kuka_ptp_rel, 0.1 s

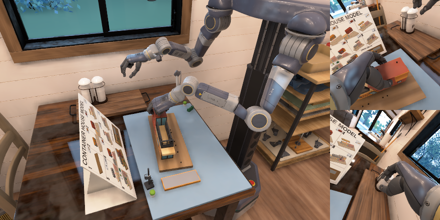R joints 85 32 -79 114 4 -60 33, 521 -370 246, 42 -15 -90, 83 -34 44, 18, tips 15 30 125, 24 64 126, 6 63 126, -10 40 66, -21 39 59. L joints 1 33 -52 83 24 -61 38, 474 -137 140, -15 -37 -92, -93 38 0, 51, tips 15 -14 124, 24 -80 125, 6 -80 125, -10 -43 56, -22 -41 51. Torso joints 637. Base. Camera 919 585 787, -44 -66 -61, -84 55 1

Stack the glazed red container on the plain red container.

R: GRIP(18.1)
L: GRIP(54.1)
L: SET_thumb({thumb_x 0.0, thumb_y 1.5, thumb_z 0.1})
L: SET_index({index_x 0.0, index_y -1.2, index_z 0.0})
L: SET_middle({middle_x 0.1, middle_y -1.2, middle_z 0.0})
